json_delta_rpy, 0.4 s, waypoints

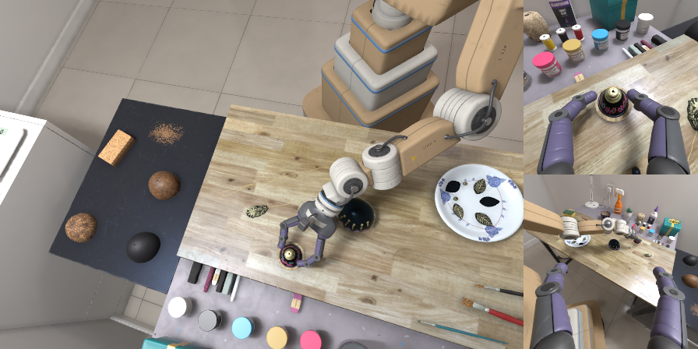R 297 68 361, 24 82 -52, 96 -27 2, 126, tips 0 -74 146, 0 74 147. L 629 473 42, 76 24 -60, 29 -96 0, 45, tips 0 33 147, 0 -29 147. Camera 619 589 839, -2 -38 -92, -87 47 -17

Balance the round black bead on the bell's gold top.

{"left": {"position": {"x": 0.5, "y": 0.3, "z": 7.8}, "grip": 0.40, "thumb": {"thumb_x": 0.0, "thumb_y": 4.4, "thumb_z": -6.6}, "index": {"index_x": 0.0, "index_y": -3.2, "index_z": -16.3}}}
